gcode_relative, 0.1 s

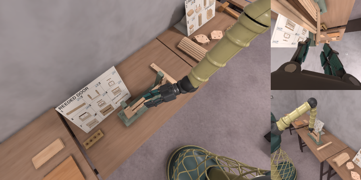R 699 -237 278, 69 58 -43, -52 81 26, 42. Base. Camera 646 -18 952, 19 -34 -92, -90 -44 -3

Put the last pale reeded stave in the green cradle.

G91 G1 X1.5 Y0.9 Z3.1 A-5.2 B-4.6 C4.6 S41.8
